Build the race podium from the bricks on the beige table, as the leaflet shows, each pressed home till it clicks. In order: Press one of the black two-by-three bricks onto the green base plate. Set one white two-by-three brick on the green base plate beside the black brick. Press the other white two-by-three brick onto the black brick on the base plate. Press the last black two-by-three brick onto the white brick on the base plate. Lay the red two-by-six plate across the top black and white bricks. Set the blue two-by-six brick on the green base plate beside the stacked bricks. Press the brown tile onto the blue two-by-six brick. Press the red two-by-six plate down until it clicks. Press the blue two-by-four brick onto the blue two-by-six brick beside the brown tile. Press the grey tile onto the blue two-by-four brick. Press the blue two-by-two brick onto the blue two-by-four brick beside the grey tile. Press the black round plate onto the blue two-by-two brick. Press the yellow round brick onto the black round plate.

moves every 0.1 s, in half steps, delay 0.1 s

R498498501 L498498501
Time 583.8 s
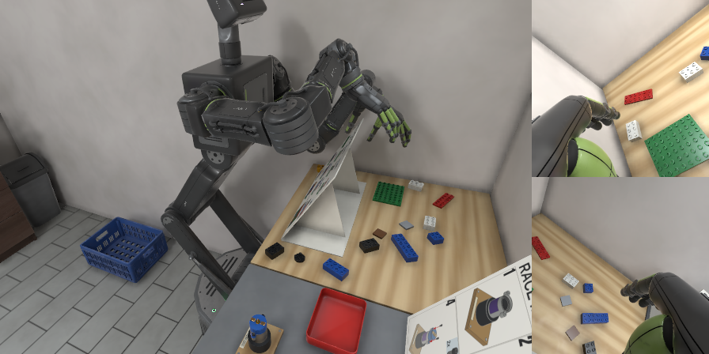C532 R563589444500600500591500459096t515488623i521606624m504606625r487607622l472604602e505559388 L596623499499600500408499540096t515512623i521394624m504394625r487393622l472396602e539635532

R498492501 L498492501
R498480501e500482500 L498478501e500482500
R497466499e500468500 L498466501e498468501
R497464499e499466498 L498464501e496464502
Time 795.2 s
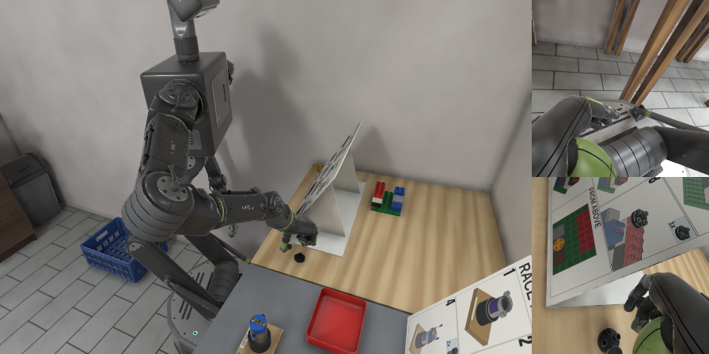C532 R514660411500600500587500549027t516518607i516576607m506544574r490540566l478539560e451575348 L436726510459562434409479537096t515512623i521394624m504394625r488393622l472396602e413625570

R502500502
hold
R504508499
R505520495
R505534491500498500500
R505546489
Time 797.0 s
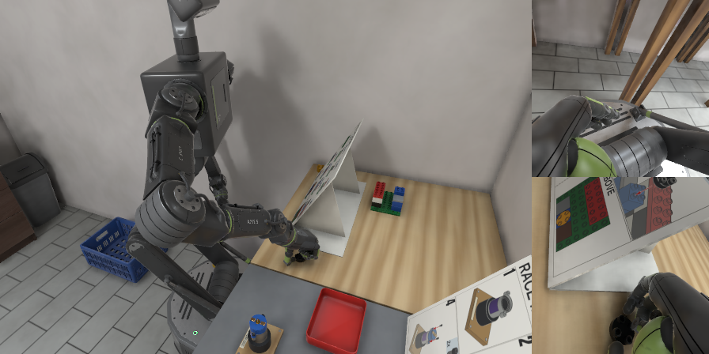C532 R515672409501600500586499551020t516523606i517571607m506544574r490540566l478539560e454580349 L436726510459562434409479537096t515512623i521394624m504394625r488393622l472396602e413625570

Rt500496500i500496500
Ri500496500
Ri500496500
Ri500496501
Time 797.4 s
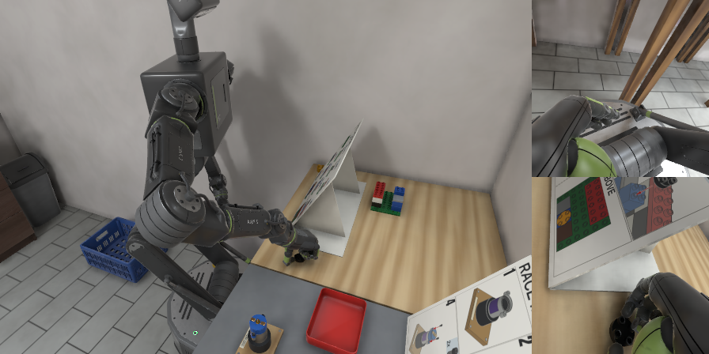C532 R515672409501600500586499551019t516520606i517567607m506544574r490540566l478539560e454580349 L436726510459562434409479537096t515512623i521394624m504394625r488393622l472396602e413625570

Ri500496501
Ri500496501
Ri500496501
Rt500504500i500497499m500500499l501500499
Rt501512498i502492496m500500497r500500497l501500497
Rt502518495i503486492
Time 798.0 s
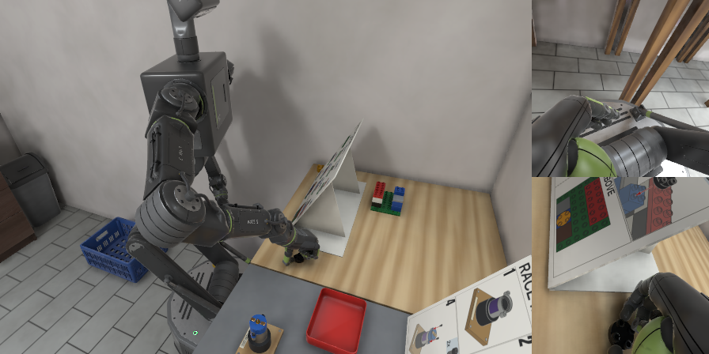C532 R515672409501600500586499551018t516519606i518562607m506543574r490540566l479539560e454580349 L436726510459562434409479537096t515512623i521394624m504394625r488393622l472396602e413625570

R500498498i503484491m500500497r500500497
R502480500t501517493i503481490m500500497r500500497l500500497
R505454495i504480489m500500497r500500497
R512422484t500517492m500500497r500500497
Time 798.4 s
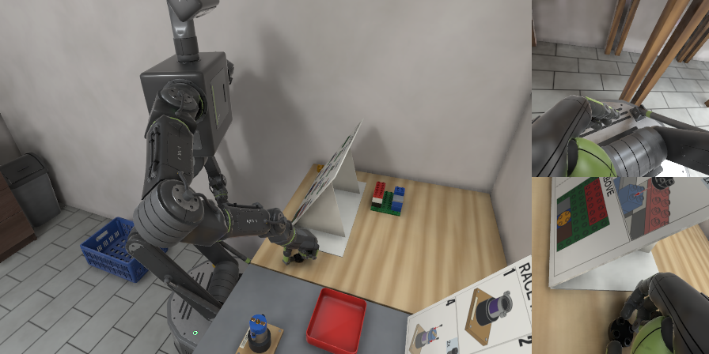C532 R515670408500600500586500551016t518523608i517565608m506544570r490540562l479539556e454579349 L436726510459562434409479537096t515512623i521394624m504394625r488393622l472396602e413625570

R522412469m500500497r500500497l501501498
R541430446500502500500
R557456424m500500497r500501497l500501498
R563472411500502502500
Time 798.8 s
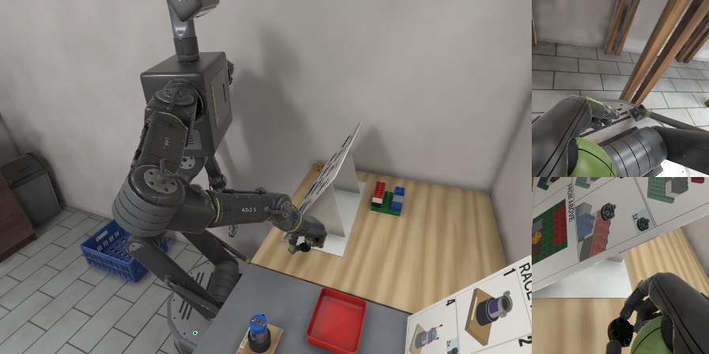C532 R520654402501600500586500550016t518523608i517565608m506544566r491540559l479540553e448570347 L436726510459562434409479537096t515512623i521394624m504394625r488393622l472396602e413625570

R565478411500504500500
R567480410t498517491m500501498r499501499l500501499
R565480413500502500500
R563480413500502500500
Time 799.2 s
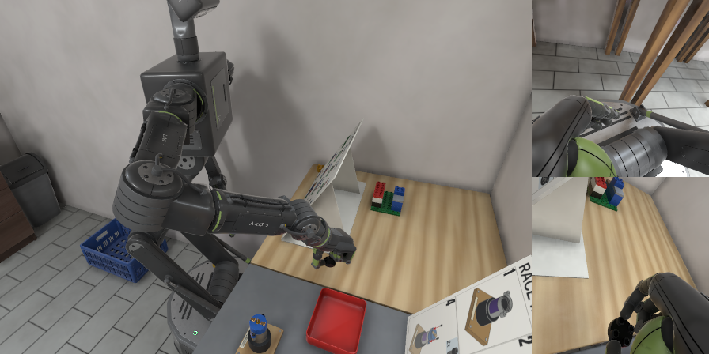C532 R533649382500600500588499548016t518523608i517565609m506544564r490541557l479541552e449569347 L436726510459562434409479537096t515512623i521394624m504394625r488393622l472396602e413625570

R558482422500502500500r500502499
R544486438500502500500
R531490460
R514494482
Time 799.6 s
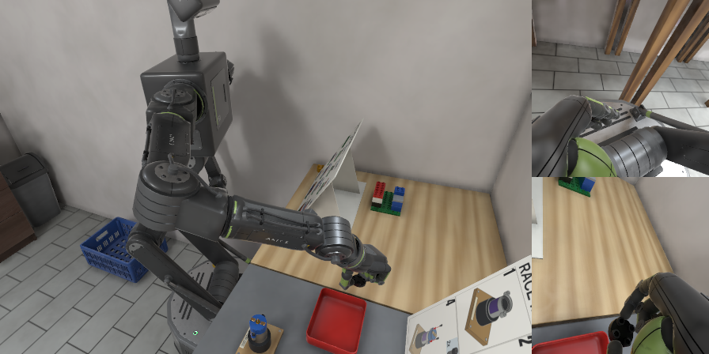C532 R545645365500600501588499547016t517524608i517565609m506545563r490543556l478542551e456570348 L436726509459562434409479537096t515512623i521394624m504394625r488393622l472396602e413625570

hold
hold
hold
hold
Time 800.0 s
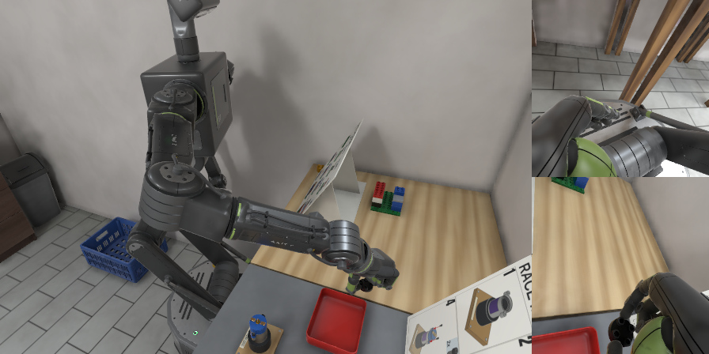C532 R547645363501600501588499547016t517524608i517565609m506545563r490543556l478542551e457570349 L436726510459562434409479537096t515512623i521394624m504394625r488393622l472396602e413625570

hold
R503500504
hold
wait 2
B501501504
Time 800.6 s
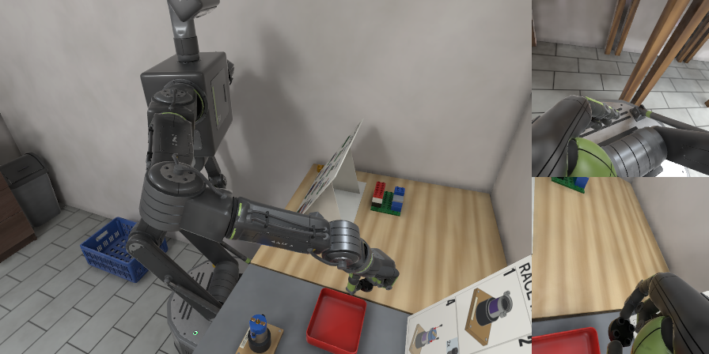C532 R547645363501600501588499547016t517524608i517565609m506545563r490543556l478542551e457570349 L436726509459562434409479537096t515512623i521394624m504394625r488393622l472396602e413625570

B502502514
B503503527
B504504540
B506506551
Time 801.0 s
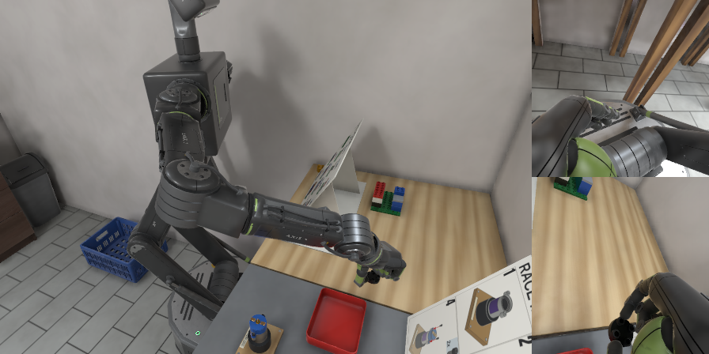C532 R554645370501600501586499552016t517524608i517565609m506545563r490543556l478542551e463570350 L435726510462562431408479532096t515512623i521394624m504394625r488393622l472396602e410625570

B507508560
B507509568
B508509573
B508509576
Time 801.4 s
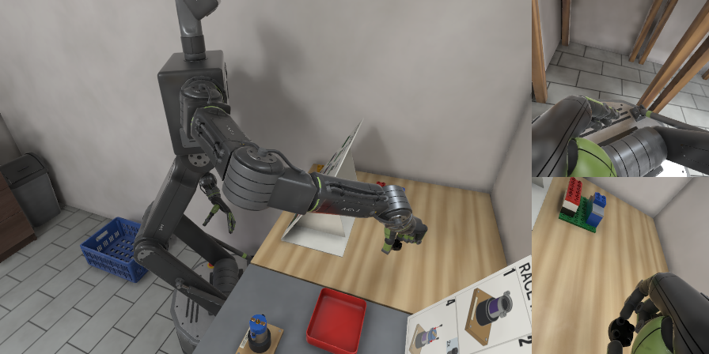C532 R576645398500600501575499567016t517524608i517565609m506545563r490543556l478542551e488570360 L433726513476562426403479514096t515512623i521394624m504394625r488393622l472396602e398625567

B508509577
B508509575
B508509572
B508509566
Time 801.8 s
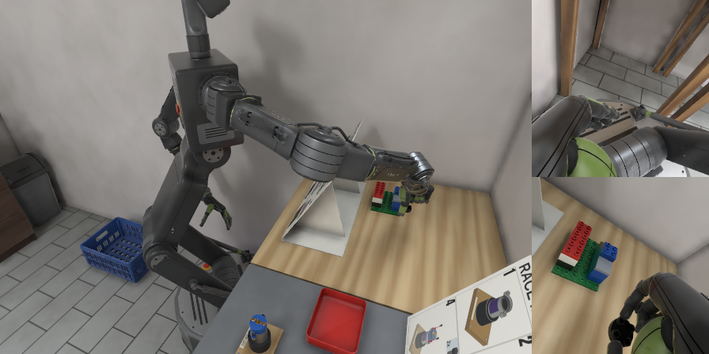C532 R595645435500600501558499582016t517524608i517565609m506545563r490543556l478542551e518570379 L430726516493562422403479492096t515512623i521394624m504394625r488393622l472396602e384625560

B507507558
R499498502t498516491 B505506547
B504504536
B503503524
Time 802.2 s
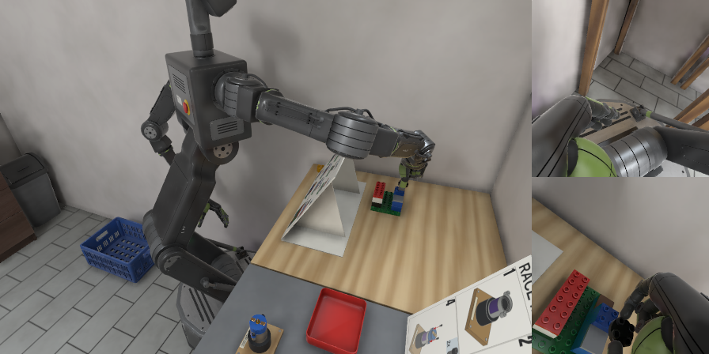C532 R603645465500600501544499590016t516524608i517565609m506545563r490543556l478542551e538570399 L427726517506562422405479476096t515512623i521394624m504394625r488393622l472396602e374625553

B501501512
hold
hold
hold
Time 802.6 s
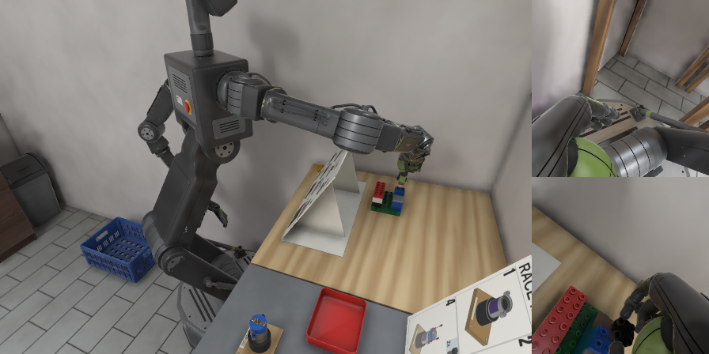C532 R604645471500600501541499591016t515524608i517565609m506545563r490543556l478542551e543570404 L426726517508562422406479473096t515512623i521394624m504394625r488393622l472396602e371625551

hold
hold
R499512502500504500500
R500528500501508498500
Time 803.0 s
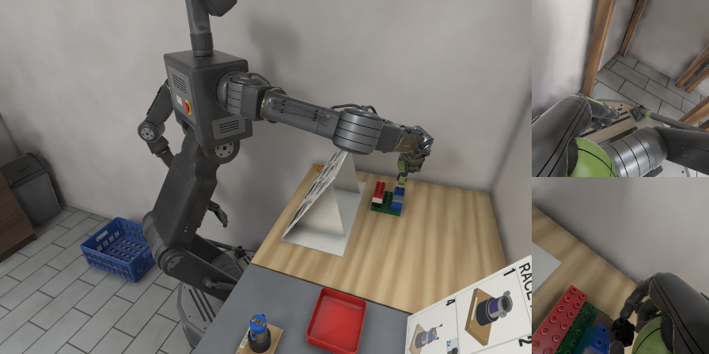C532 R604645471500600501541499591016t515524608i517565609m506545563r490543556l478542551e542570404 L426726517508562422406479473096t515512623i521394624m504394625r488393622l472396602e371625551

R500536500
R499532502
R499518502
hold
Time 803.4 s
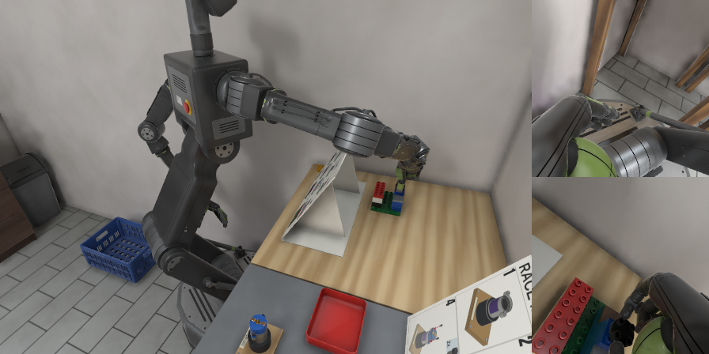C532 R604652470500600502544498590016t515524608i517565609m506545563r490543556l478542551e543572405 L426726517508562422406479473096t515512623i521394624m504394625r488393622l472396602e371625551

R501498503
hold
hold
R499502502501502503500
R499506502
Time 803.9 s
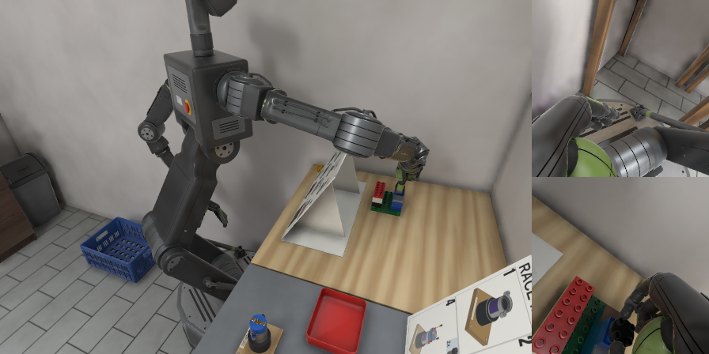C532 R604653470500600502544498590016t515524608i517565609m506545563r490543556l478542551e543573405 L426726517508562422406479473096t515512623i521394624m504394625r488393622l472396602e371625551

hold
hold
R499500502
hold
hold
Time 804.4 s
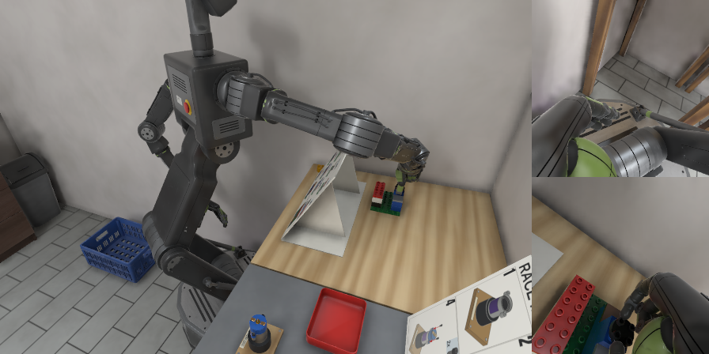C532 R604654470500600502545498589016t515524608i517565609m506545563r490543556l478542551e543573405 L426726517508562422406479473096t515512623i521394624m504394625r488393622l472396602e371625551

R499502502
hold
R499502502
Rt501516492
hold
R499500502
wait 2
Rt501508496i502489495
Rt499500500i500499500
Rt500498500i500502500
Rt499495501i499504500
Rt499493500i499510499m500499503r500499502l500499502
Rt501495499m500500506r500497503l500498504
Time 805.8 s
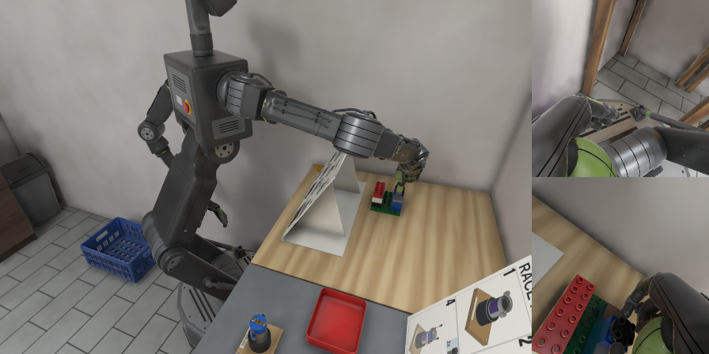C532 R604654470499600502545498589019t514522608i517567609m506545563r490543556l478542551e543573405 L426726517508562422406479473096t515512623i521394624m504394625r488393622l472396602e371625551

Rt502501498i500504499m500500506r500499505l500499503
Rm500500506r500499503l501498503
R501492503i500498499m500500505r500500502l501498503
R501486503t501501500m500499504r500500502
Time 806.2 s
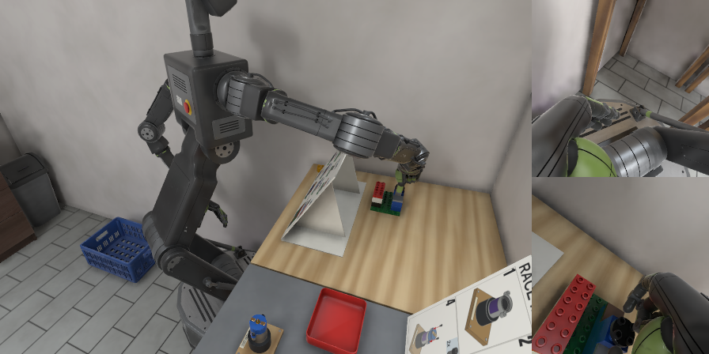C532 R604654470499600502545498589025t516519607i516575608m506544569r490541560l478540555e543573405 L426726517508562422406479473096t515512623i521394624m504394625r488393622l472396602e371625551

R500482500497500501500m500500503r500500502l500500502
R502482497496500500500r500500502
R504486498m500500501r500500502l500500501
R501494498498500499500r500500502l501500501
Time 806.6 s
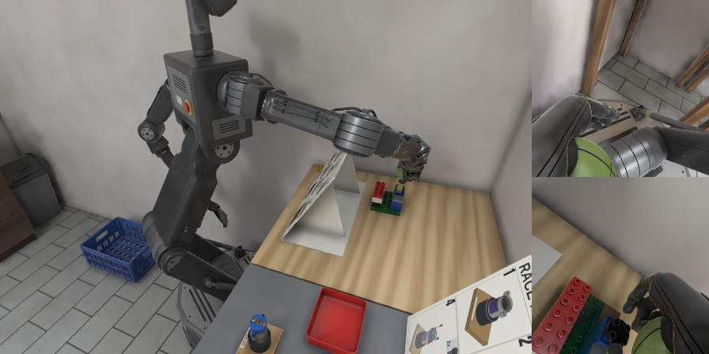C532 R605651470499600501545500589023t517520607i516573607m506544574r490541563l478538558e543572405 L426726517508562422406479473096t515512623i521394624m504394625r488393622l472396602e371625551

Rr500500502
R499498502r500500502l500501501
hold
Rt501512500i501488501
hold
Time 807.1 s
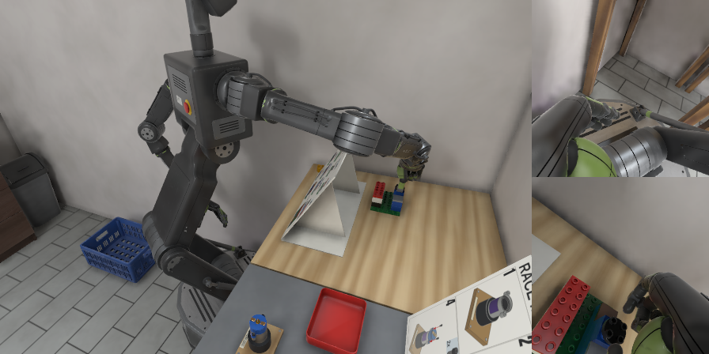C532 R605651469500600500545500589023t517520607i516573607m506544574r490541566l478539559e543572405 L426726517508562422406479473096t515512623i521394624m504394625r488393622l472396602e371625551

Rt501511500i502488500
Ri501494499
Rt500503499i501495499
Rt500504500
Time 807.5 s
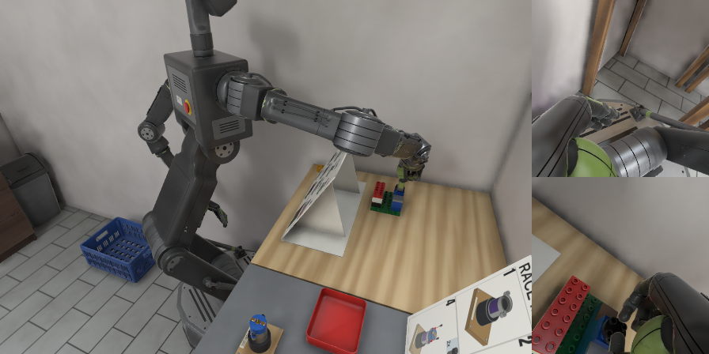C532 R605651469500600500545500589004t518533607i518560608m506543574r490541566l478539559e543572405 L426726517508562422406479473096t515512623i521394624m504394625r488393622l472396602e371625551

Rt499495499i500497499
Rt500499498i500495498m500500498r500500498l501500498
Rt500500499i499500500m500501500r500499500l501500500
Rt500503499i500498499m500500499
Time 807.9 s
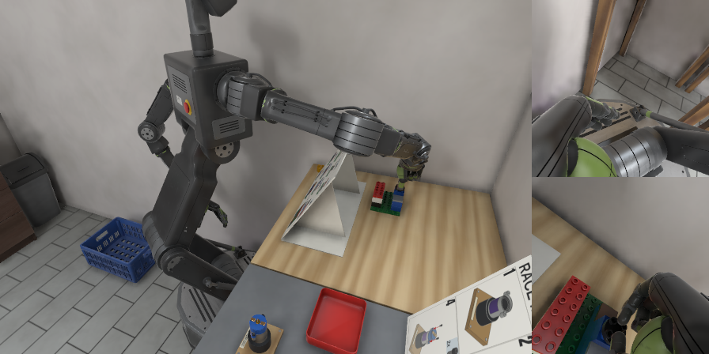C532 R605651469500600500545500589003t517532606i519556607m506543574r490541565l478539559e543572405 L426726517508562422406479473096t515512623i521394624m504394625r488393622l472396602e371625551

Rt500503501i499502501m500500501r500500501l500500501
Rt500501500i500499500
R499502502t501503499i501497499m500500498r500501498l500500498
R499508502t500501501i500501501m500500501r500500501l500500501
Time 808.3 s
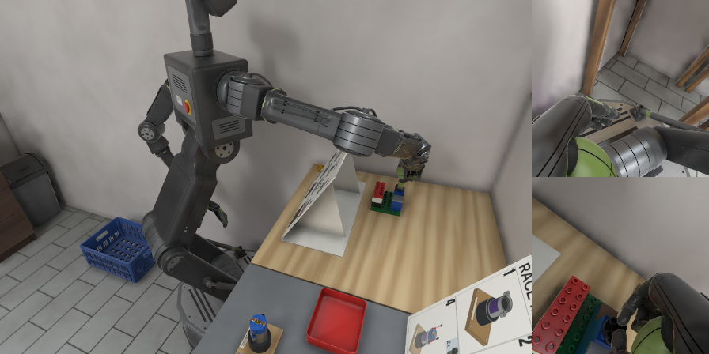C532 R605651469500600500545500589000t517536606i519556607m506543574r490540566l479539559e543572405 L426726517508562422406479473096t515512623i521394624m504394625r488393622l472396602e371625551

R499514502t500501501r500500501l500500501
R501516503i499503501l500500501
R499518502
R499522502t500499501i499503501
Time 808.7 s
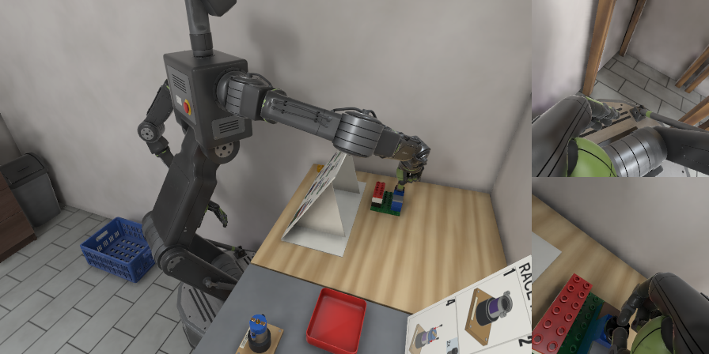C532 R605653470500600500545500589000t518537605i519555606m506543574r490540566l479539560e543573405 L426726517508562422406479473096t515512623i521394624m504394625r488393622l472396602e371625551

R499522502i499503502
Rt500499502
R497508501t500500501i499502502m500500499r500500499
R497490501t501503500i500500501m500500497r500500497l500500498
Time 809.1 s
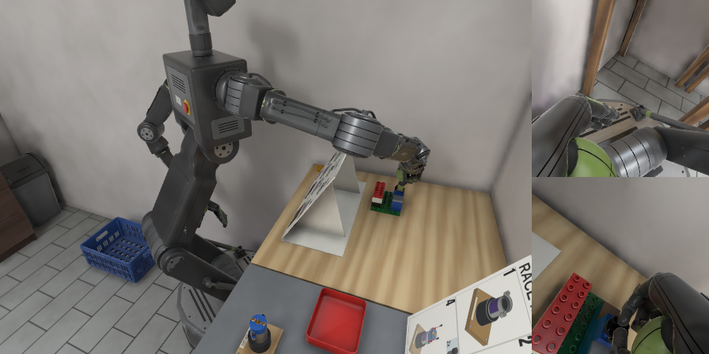C532 R605653470501600501545499589000t517537605i519555605m506543574r490540566l479539560e543573406 L426727517508562422406479473096t515512623i521394624m504394625r488393622l472396602e371625551

R499474502t501504499i500498500l501500497
R501466503t500499501i500501502m500500501r500500501l500500501
R499474502l500500502
Rl500500502
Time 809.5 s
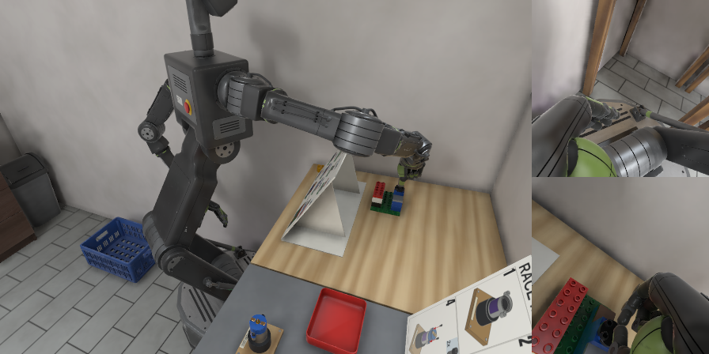C532 R605649470500600500545500589000t518539605i519555607m506543573r490540565l479539559e543572404 L426726517508562422406479473096t515512623i521394624m504394625r488393622l472396602e371625551

R499494502
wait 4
R498498503
hold
hold
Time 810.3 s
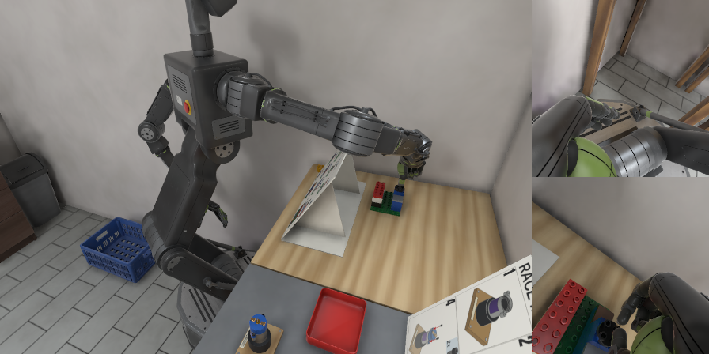C532 R605648469500600500545500589000t518537606i519557608m506543574r490540566l479539560e542571404 L426726517508562422406479473096t515512623i521394624m504394625r488393622l472396602e371625551

R501498503
hold
R499496502t500495500i499506500
R499486502t499483501i498516499
R499478502i498517499
R499482502t499488500
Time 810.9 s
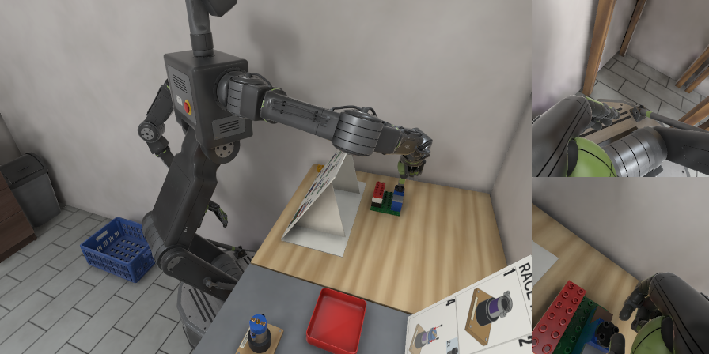C532 R605646470500600500545500589013t517527607i518567608m506543574r490540566l479539560e542571404 L426726517508562422406479473096t515512623i521394624m504394625r488393622l472396602e371625551

Rt499495499i499505500
hold
hold
hold
hold
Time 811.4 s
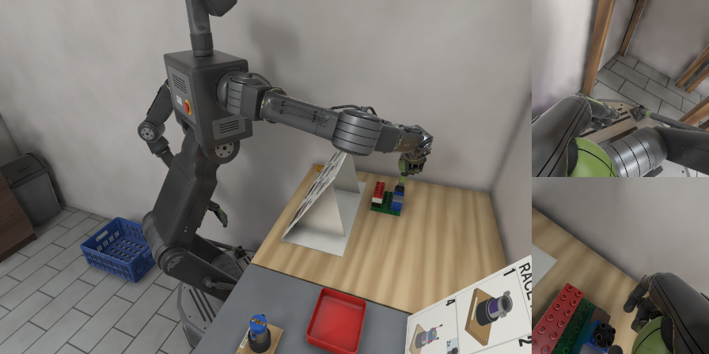C532 R605645469500600500545500589025t516519606i516575608m506543574r490540566l479539560e542570403 L426726517508562422406479473096t515512623i521394624m504394625r488393622l472396602e371625551

Rt500499501i500501502m500500501
Rt501495508i500508510m499501511
Rt503485516i501519517m498510532
Rt498476515i505525513m499538546
Rt499475508i506518506m501559537
Rt500483501i506508501m502545518
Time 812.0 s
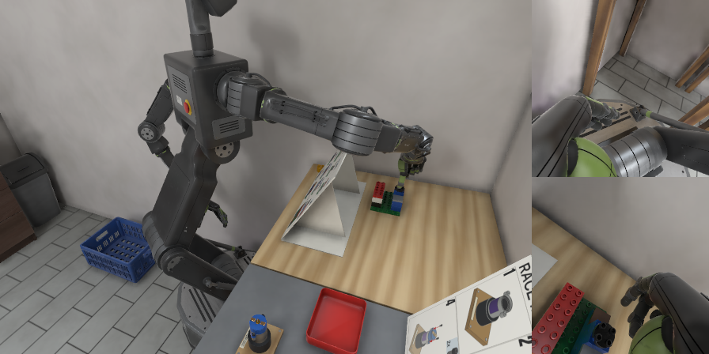C532 R605645469500600500545500589054t518505622i517595624m505554607r490540566l479539560e542570403 L426726517508562422406479473096t515512623i521394624m504394625r488393622l472396602e371625551

Rt500493499m502526502
Rt499497500i502503500m500511500
hold
hold
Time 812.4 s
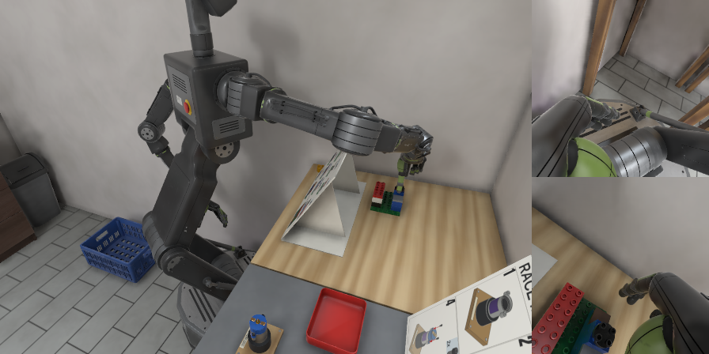C532 R605645469500600500545500589096t516489623i523604625m506602625r490540566l479539560e542570403 L426726517508562422406479473096t515512623i521394624m504394625r488393622l472396602e371625551

hold
Rm500501500
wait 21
R504478514t500509502i500496501m500495500e506490506
R506456529500502500500t500518502i500488501m500488500e506480506
